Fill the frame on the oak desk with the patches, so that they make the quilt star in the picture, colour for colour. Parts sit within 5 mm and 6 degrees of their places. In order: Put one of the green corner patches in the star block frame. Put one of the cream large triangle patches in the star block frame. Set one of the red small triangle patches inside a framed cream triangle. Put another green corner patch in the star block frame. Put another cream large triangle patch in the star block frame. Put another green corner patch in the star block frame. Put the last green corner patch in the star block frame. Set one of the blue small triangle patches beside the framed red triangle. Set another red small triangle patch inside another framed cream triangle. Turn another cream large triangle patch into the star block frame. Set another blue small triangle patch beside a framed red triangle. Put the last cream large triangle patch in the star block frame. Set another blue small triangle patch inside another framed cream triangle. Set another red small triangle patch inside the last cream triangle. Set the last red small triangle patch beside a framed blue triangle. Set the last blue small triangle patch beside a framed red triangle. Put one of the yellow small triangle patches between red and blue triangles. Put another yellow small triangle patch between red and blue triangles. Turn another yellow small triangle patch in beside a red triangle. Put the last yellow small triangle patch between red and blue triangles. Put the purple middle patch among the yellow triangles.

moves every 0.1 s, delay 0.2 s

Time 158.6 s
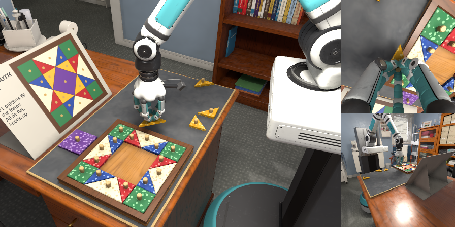C539 R487646433500600500418501443008t500488647i511496646m507510647r492510647l488496647e551504427

R472508471
R480515479
R489515489499500500500
R497511497
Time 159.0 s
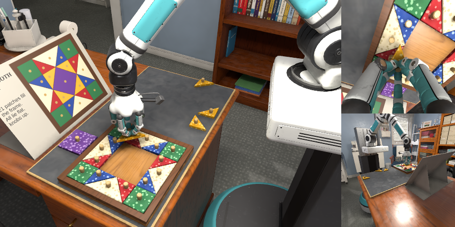C539 R471648418500600501418501442008t500488647i511496646m507510647r492510647l488496647e542512420

R501505501
R502501501
hold
Ri483505489l519507488
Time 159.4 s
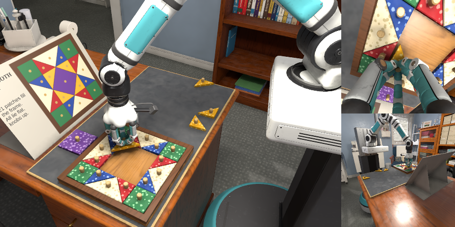C539 R468653415501600500418501442008t500488647i511496646m507510647r492510647l488496647e538516418

hold
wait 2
R502499502
hold
hold
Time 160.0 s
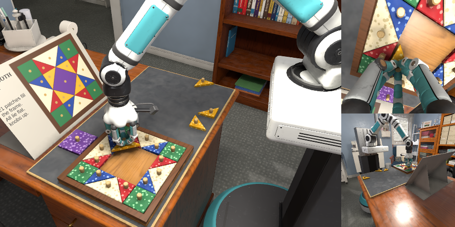C539 R468654415500600500418500442008t500488647i511496646m507510647r492510647l488496647e538516418

hold
R501503500
R501508500500499501500
R500509501
